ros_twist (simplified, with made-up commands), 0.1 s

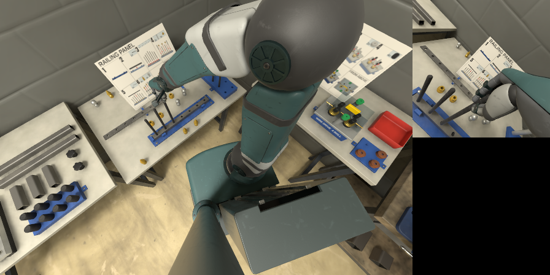R 431 230 260, 0 0 -100, 87 50 0, 2, tips 15 38 124, 24 54 125, 6 56 125. Base. Camera -6 158 814, 35 -10 -93, -28 -96 0

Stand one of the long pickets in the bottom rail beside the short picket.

twist: {linear: {x: -0.003, y: 0.003, z: -0.023}, angular: {x: 0.00, y: 0.00, z: 0.00}}
gripper: {position: 0.000}
thumb: {thumb_x: 0.000, thumb_y: 0.000, thumb_z: 0.000}
index: {index_x: 0.000, index_y: 0.000, index_z: 0.000}
middle: {middle_x: 0.000, middle_y: 0.000, middle_z: 0.000}
cmd_vel: {linear: {x: 0.000, y: 0.000}, angular: {z: 0.00}}
